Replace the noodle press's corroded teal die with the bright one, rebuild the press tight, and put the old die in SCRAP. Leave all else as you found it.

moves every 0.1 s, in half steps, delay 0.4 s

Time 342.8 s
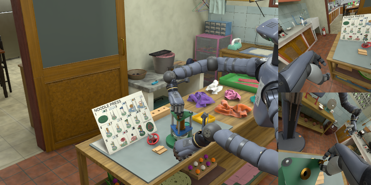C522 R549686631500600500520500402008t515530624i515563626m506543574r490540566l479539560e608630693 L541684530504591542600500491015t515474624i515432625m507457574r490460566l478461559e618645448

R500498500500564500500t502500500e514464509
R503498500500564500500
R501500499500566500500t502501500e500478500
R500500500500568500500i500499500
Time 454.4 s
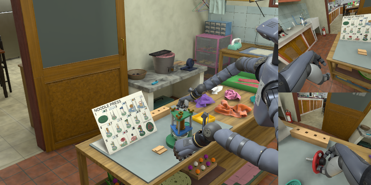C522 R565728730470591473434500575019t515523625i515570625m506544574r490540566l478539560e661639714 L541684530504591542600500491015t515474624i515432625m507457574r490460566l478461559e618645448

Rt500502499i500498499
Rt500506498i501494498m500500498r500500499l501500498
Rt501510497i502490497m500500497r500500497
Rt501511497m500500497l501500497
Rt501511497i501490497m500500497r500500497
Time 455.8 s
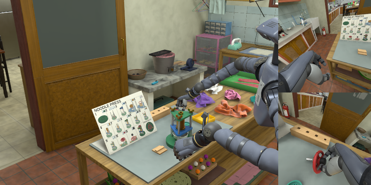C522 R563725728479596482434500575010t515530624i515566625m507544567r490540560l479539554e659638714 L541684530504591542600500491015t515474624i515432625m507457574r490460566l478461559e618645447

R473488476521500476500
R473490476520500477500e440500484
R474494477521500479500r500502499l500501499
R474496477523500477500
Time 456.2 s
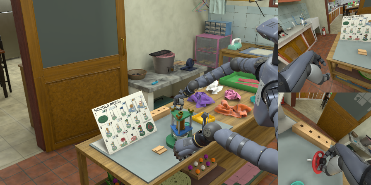C522 R559720724497600497433500575010t515530624i515565625m507544564r490541558l479540552e651639713 L541684530504591542600500491015t515474624i515432625m507457574r490460566l478461559e618645447

R479498479518500478500
R481500482512500484500
R488500489508500491500
hold
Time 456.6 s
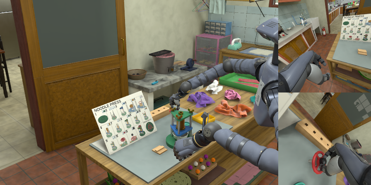C522 R554718720515598513433500575010t515530624i515565625m507545563r490542556l478541551e637640709 L541684530504591542600500491015t515474624i515432625m507457574r490460566l478461559e618645448

hold
hold
hold
hold
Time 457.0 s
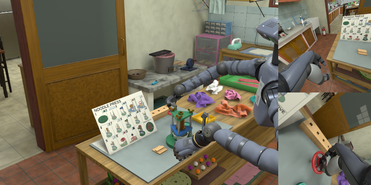C522 R550718716527594523434501575010t515530624i515565625m507545563r490543556l478542551e627642704 L541684530504591542600500491015t515474624i515432625m507457574r490460566l478461559e618645447

R501488499t500512497i502488497
R500476500i502487497
R500456503501496501500t500513496
R501438501500486500500
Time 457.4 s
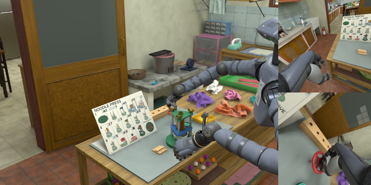C522 R550718716527593523434500575010t515530624i515565625m507545563r490543556l478542551e627642704 L541684530504591542600500491015t515474624i515432625m507457574r490460566l478461559e618645448

R504416486500466500500i502487496
R505402466500446500500e555450532
R508404445500430500500e565450531
R510412433500418500500e568462525
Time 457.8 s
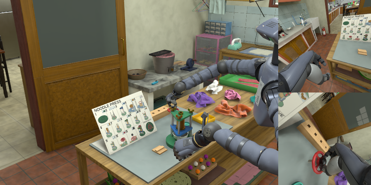C522 R550711717526593524432500573010t515530624i515565625m507545563r490543556l478542551e629640705 L541684530504591542600500491015t515474624i515432625m507457574r490460566l478461559e618645447

R512420426500412500500e565468519
R510428424499412499500e556470515
R508434421497412500500e543474510
R508438418497410500500
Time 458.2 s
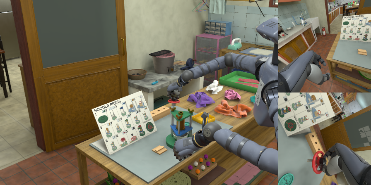C522 R551691708513593534407500536010t515530624i515565625m507545563r490543556l478542551e640630712 L541684530504591542600500491015t515474624i515432625m507457574r490460566l478461559e618645447

R508442418499410501500
R508448418499412501500
R506452417499412499500
R505456415499410499500
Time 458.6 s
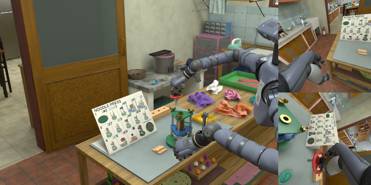C522 R552676691489593534405500469010t515530624i515565625m507545563r490543556l478542551e652624715 L541684530504591542600500491015t515474624i515432625m507457574r490460566l478461559e618645448

R504462414497412500500
R504470414497416500500e437498486
R505482418499426499500e433498482 Le501506501
R504494427499440499500e437504481
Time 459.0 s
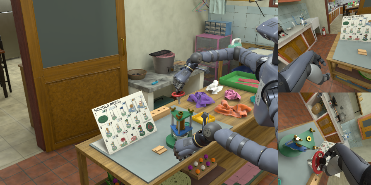C522 R553665673470593521445501416010t515530624i515565625m507545563r490543556l478542551e652622715 L541684530504591542600500491015t515474624i515432625m507457574r490460566l478461559e618645448

R502510445499460499500e454508485
R501522465499478499500
R502524485500490500500
R503518497
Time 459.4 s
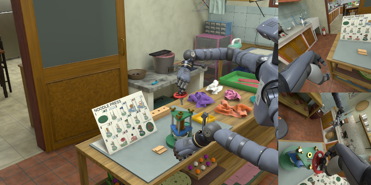C522 R554660654464593500502500400010t515530624i515565625m507545563r490543556l478542551e640621712 L541684530504591542600500491015t515474624i515432625m507457574r490460566l478461559e618645448

R503508500
hold
hold
hold
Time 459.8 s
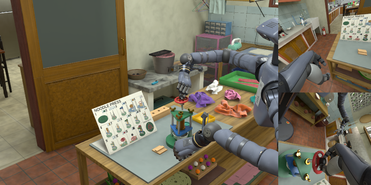C522 R554664647465593494518500402010t515530624i515565625m507545563r490543556l478542551e633623710 L541684530504591542600500491015t515474624i515432625m507457574r490460566l478461559e618646448

R500498500
hold
hold
hold
